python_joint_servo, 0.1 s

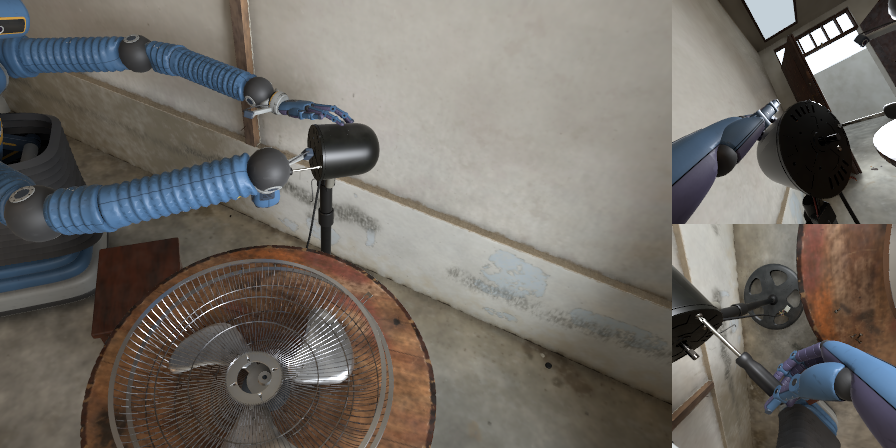R joints 141 57 -102 51 132 -105 90, 880 -585 846, -3 96 -29, 0 -29 -96, 20, tips 13 27 144, 24 62 143, 6 63 144, -11 46 135. L joints 127 -15 -93 36 84 -9 33, 1055 -464 816, 32 -69 -65, -65 34 -68, 14, tips 62 -120 84, 30 -147 125, -13 -152 129, -20 -141 127. Torso joints 12. Camera 765 -1476 1616, 23 65 -73, 96 -29 5
right.servo_j([2.462, 0.993, -1.775, 0.887, 2.296, -1.829, 1.576])
right.gripper.move(0.020)
right.move_thumb(0.013, 0.027, 0.144)
right.move_index(0.024, 0.062, 0.143)
right.move_middle(0.006, 0.063, 0.144)
right.move_ring(-0.011, 0.046, 0.135)
left.servo_j([2.215, -0.263, -1.619, 0.629, 1.472, -0.157, 0.580])
left.gripper.move(0.014)
left.move_thumb(0.062, -0.120, 0.084)
left.move_index(0.030, -0.147, 0.125)
left.move_middle(-0.013, -0.152, 0.129)
left.move_ring(-0.020, -0.141, 0.127)
torso.move(0.012)

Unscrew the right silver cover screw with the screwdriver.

right.servo_j([2.468, 0.991, -1.775, 0.887, 2.285, -1.821, 1.573])
right.gripper.move(0.005)
right.move_thumb(0.016, 0.054, 0.141)
right.move_index(0.021, 0.042, 0.135)
right.move_middle(0.005, 0.051, 0.138)
right.move_ring(-0.010, 0.045, 0.134)
left.servo_j([2.205, -0.273, -1.579, 0.616, 1.574, -0.230, 0.451])
left.gripper.move(0.000)
left.move_thumb(0.062, -0.121, 0.084)
left.move_index(0.030, -0.129, 0.135)
left.move_middle(-0.020, -0.139, 0.136)
left.move_ring(-0.016, -0.131, 0.133)
torso.move(0.010)
